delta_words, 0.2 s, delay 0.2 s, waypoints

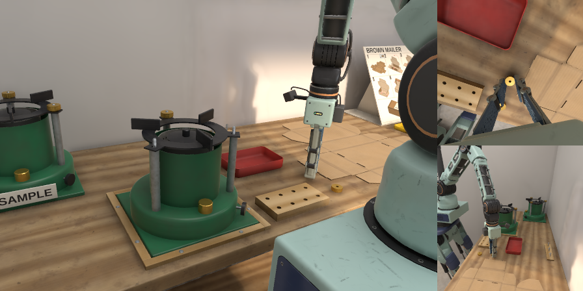R 250 371 776, 1 100 0, 38 -1 92, 24. Base. Camera 398, 2 39 92, 100 -5 0

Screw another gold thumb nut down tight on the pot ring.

R left 18 up 31 near 15 ccw 11 close 13 B500500500
